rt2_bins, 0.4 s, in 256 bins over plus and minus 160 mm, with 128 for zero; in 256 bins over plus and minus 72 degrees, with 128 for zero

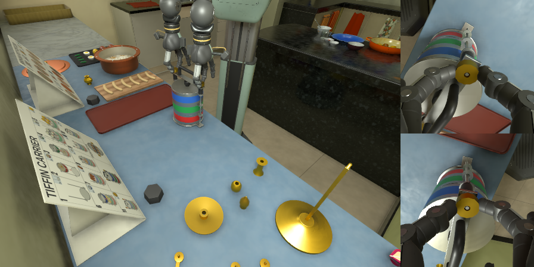R 491 -157 1078, -1 0 -100, -99 15 1, 19, tips 0 -19 144, 23 79 145, 0 18 145, -23 78 145. L 563 -7 1079, 0 0 -100, 100 1 0, 19, tips 0 19 144, 23 -78 145, 0 -18 146, -23 -80 144. Base. Camera 1237 248 1456, -70 -26 -67, -37 93 2

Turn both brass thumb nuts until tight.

0 128 128 127 128 127 114 246 128 128 128 128 128 128 128 128 128 128 128 128 128 128 128 127 128 113 247 128 128 128 128 128 128 128 128 128 128 128 128 128 128 128
